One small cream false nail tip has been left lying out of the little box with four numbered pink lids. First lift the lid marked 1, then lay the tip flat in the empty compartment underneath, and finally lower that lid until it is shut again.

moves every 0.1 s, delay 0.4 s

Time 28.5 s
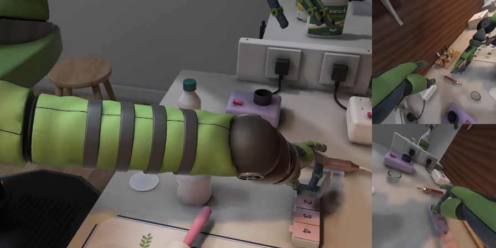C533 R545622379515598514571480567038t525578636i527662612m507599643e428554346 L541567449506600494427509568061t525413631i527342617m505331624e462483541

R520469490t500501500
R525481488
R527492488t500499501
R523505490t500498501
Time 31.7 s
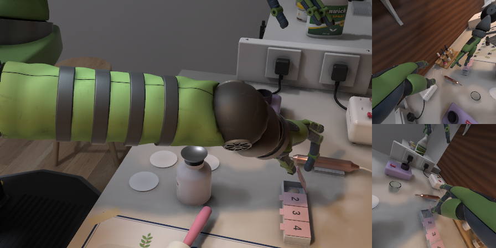C533 R541610377515598513573480565042t521574638i527662612m506599644e423544342 L541567449506600494427509568061t525413631i527342617m505331624e462483541

R498472498t494429507i496418532m500481500 Lt491580516i496573527m502582521
R495454493t494429505i496427528m500489500 Lt491589512i497560524m501569517
R492443488t496441498i497458512m500504500e490474497 Lt494571503i498539509m500545502
R487438480t499470498i499500500m500513500e485474494 Lt498540497i499500500m500502497
R484438475t500478495i500513500m500516500 Lt500525497i500490500m500490499
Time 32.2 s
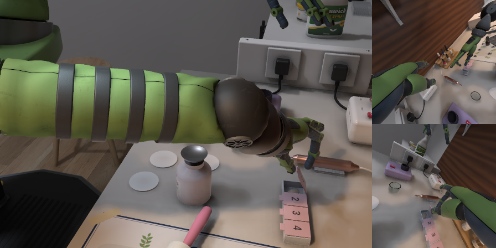C533 R540609377515598513573480566043t521570640i527659616m506597644e423543342 L541567449506600494427509568060t524416633i527345620m505335627e462483541

R482445471t500483495i500515499m500517499 Lt500521495i500485500m500485500
R481454471t500484495i500513499m500514499 Lt500513495
R484465475m500509500
R486475480i500503500 Lt500503499
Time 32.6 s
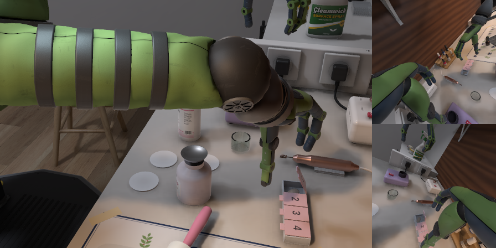C533 R539594374515598513573480566086t515492647i523593644m506591644e420535341 L541567449506600494427509568087t515506646i523405644m506404644e462483541

R491484488
R495491494
hold
hold
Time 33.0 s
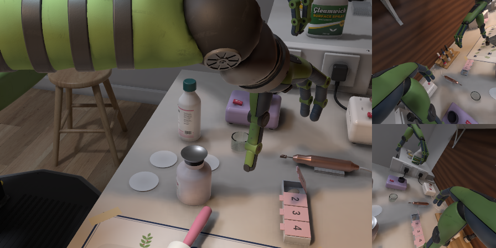C533 R533578365515598513573480565118t515474641i523609643m506609643e414528339 L541567449506600494427509568118t515526641i523390644m506390644e462483541

hold
hold
R504508506499500501500
R510518512498499502500
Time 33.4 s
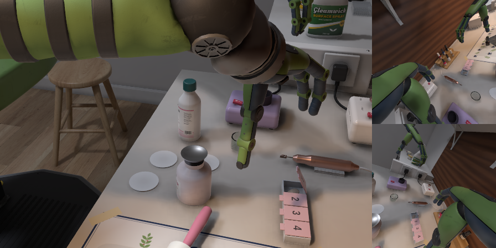C533 R531574362515598513573480566118t515472641i523610644m506611644e412527338 L541567449506600494427509568118t515528641i523390644m506390644e462483541

R516531519496499504500
R520539524495499505500
R522545525494499506500
R521549525493499507500
R519551523492499507500
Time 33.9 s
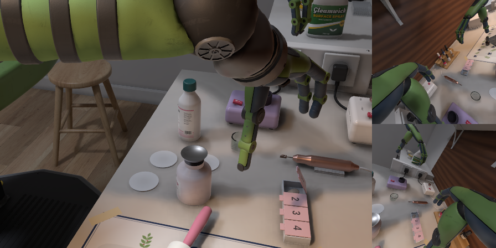C533 R532577363514598513573481566118t515472641i523610644m506611644e413527339 L541567449506600494427509568118t515528641i523390644m506390644e462483541

R516552521492499508500e535523528
R510547516494500506500e525523520
R504540511496500503500
R497530506
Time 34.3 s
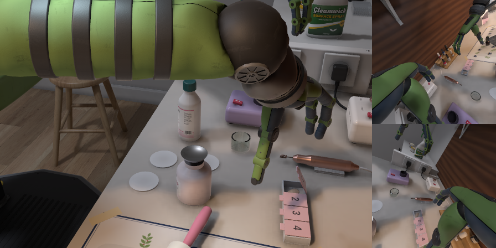C533 R539590369507599508573489568118t515472641i523610644m506611644e424532345 L541567449506600494427509568118t515528641i523390644m506390644e462483541

R492522505
R488515503
R486512503
R485510502
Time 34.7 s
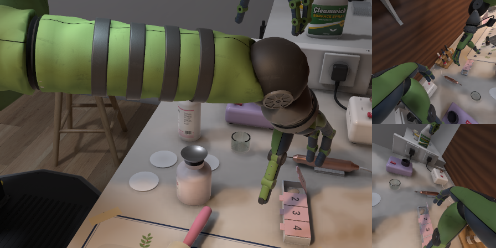C533 R543606374500600501573499568118t515472641i523610644m506611644e432538352 L541567449506600494427509568118t515528641i523390644m506390644e462483541

R486511503
R488512503
R491513502
R494511502
